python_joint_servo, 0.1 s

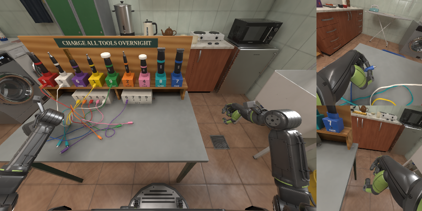R joints 4 36 20 121 50 -84 32, 447 -337 114, 17 42 -89, 96 -28 5, 17, tips 17 25 107, 17 69 107, 6 44 74, -10 40 66, -21 39 60. L joints 8 51 0 97 -5 -99 138, 423 628 70, 53 45 -72, 62 -78 -3, 0, tips 18 -35 106, 19 -56 108, 7 -43 65, -10 -41 58, -21 -40 53. Torso joints 387. Base. Head 0 46. Camera 102 1 557, 70 0 -72, 0 -100 0
right.servo_j([0.077, 0.635, 0.349, 2.117, 0.877, -1.462, 0.561])
right.gripper.move(0.017)
right.move_thumb(0.017, 0.025, 0.107)
right.move_index(0.017, 0.069, 0.107)
right.move_middle(0.006, 0.044, 0.074)
right.move_ring(-0.010, 0.040, 0.066)
right.move_little(-0.021, 0.039, 0.060)
left.servo_j([0.136, 0.886, 0.002, 1.693, -0.090, -1.721, 2.403])
left.gripper.move(0.000)
left.move_thumb(0.018, -0.035, 0.106)
left.move_index(0.019, -0.056, 0.108)
left.move_middle(0.007, -0.043, 0.065)
left.move_ring(-0.010, -0.041, 0.058)
left.move_little(-0.021, -0.040, 0.053)
torso.move(0.387)
base.move(0.000, 0.000, 0.000)
head.move(0.000, 0.801)

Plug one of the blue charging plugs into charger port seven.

right.move_little(-0.022, 0.040, 0.059)
left.servo_j([-0.062, 0.948, 0.103, 1.838, -0.048, -1.591, 2.431])
left.move_thumb(0.019, -0.044, 0.101)
left.move_index(0.021, -0.046, 0.102)
left.move_middle(0.007, -0.044, 0.063)
left.move_ring(-0.010, -0.041, 0.057)
left.move_little(-0.021, -0.041, 0.052)
head.move(-0.002, 0.800)
